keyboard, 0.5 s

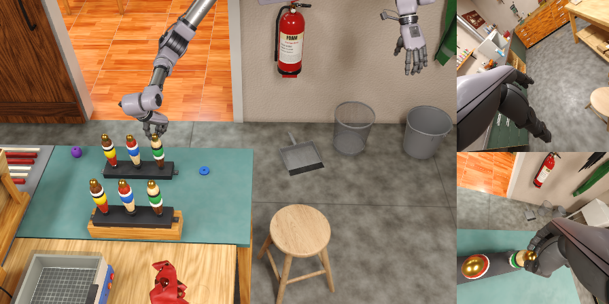R -346 1258 1265, -13 98 -15, 64 20 75, 21, tips 14 27 124, 22 62 125, 5 63 126, -12 43 55, -28 40 51. L 594 1048 1390, 0 100 0, -19 0 98, 96, tips 15 12 123, 26 -105 124, 5 -106 125, -16 -106 122, -40 -102 103. Base. Camera 1482, -3 73 68, 100 5 0

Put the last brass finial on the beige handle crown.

R> f2 e5 x15 thumb 0 6 -3 index 0 -2 0 middle 0 -4 -1
